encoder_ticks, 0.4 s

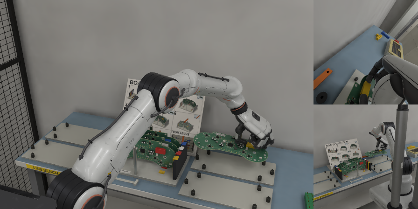R joints 21 54 59 -51 62 69, 768 -358 95, 9 10 -99, 5 -99 -10, 20, tips 24 37 154, 24 94 155, 9 64 89, -15 61 79, -31 59 72. Torso joints 557. Base. Camera -508 -430 920, 83 32 -45, 35 -94 -1
2288,2663,2725,1473,2755,2830,20,24,37,154,24,94,155,9,64,89,-15,61,79,-31,59,72,557,0,0,2048

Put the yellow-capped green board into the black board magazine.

2324,2478,2989,1697,2485,2859,5,25,51,149,26,81,151,9,64,89,-15,62,79,-30,59,73,557,0,0,2048
